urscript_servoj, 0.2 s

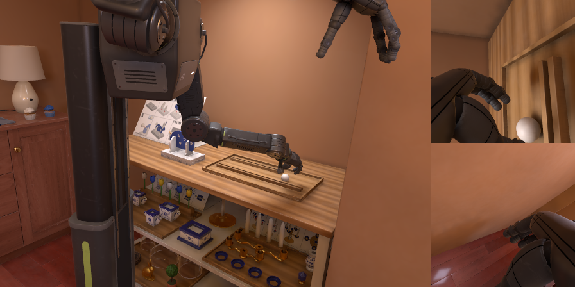R joints -11 129 28 130 -86 54 -117, 441 -230 530, 0 0 -100, 100 0 0, 81, tips 13 -10 103, 18 89 104, 3 90 105, -11 90 102, -24 88 86. L joints 0 12 5 82 -38 -53 20, 454 439 63, -14 60 -79, -95 -31 -7, 46, tips 12 -10 105, 20 -68 106, 5 -68 105, -8 -34 55, -18 -33 50. Torso joints 908. Base. Camera 287 -788 532, -10 95 -29, 99 12 5
servoj([-0.1893, 2.2514, 0.4827, 2.2611, -1.4930, 0.9411, -2.0438]) # right
rq_move(0) # right
set_thumb([0.013, -0.010, 0.103]) # right
set_index([0.018, 0.089, 0.104]) # right
set_middle([0.003, 0.090, 0.105]) # right
set_ring([-0.011, 0.090, 0.102]) # right
set_little([-0.024, 0.088, 0.086]) # right
servoj([-0.0047, 0.2044, 0.0873, 1.4339, -0.6569, -0.9262, 0.3490]) # left
rq_move(110) # left
set_thumb([0.012, -0.010, 0.105]) # left
set_index([0.020, -0.068, 0.106]) # left
set_middle([0.005, -0.068, 0.105]) # left
set_ring([-0.008, -0.034, 0.055]) # left
set_little([-0.018, -0.033, 0.050]) # left
set_torso([0.908])
set_base([0.000, 0.000, 0.0000])

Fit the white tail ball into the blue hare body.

servoj([0.0021, 0.2109, 0.0905, 1.3995, -0.6610, -0.9015, 0.3642]) # left
rq_move(111) # left
set_middle([0.005, -0.068, 0.106]) # left
set_little([-0.017, -0.033, 0.049]) # left
